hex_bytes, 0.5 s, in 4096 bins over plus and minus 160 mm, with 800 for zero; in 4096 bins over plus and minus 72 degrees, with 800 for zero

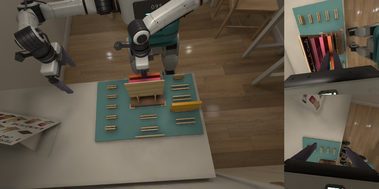R -376 624 344, 0 100 1, -7 0 100, 128. L -43 666 365, 1 100 -7, -7 7 100, 13. Base. Camera 888, -7 93 37, 100 8 0

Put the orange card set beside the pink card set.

80080080080080080000880180C8B5800800800EF4800800800
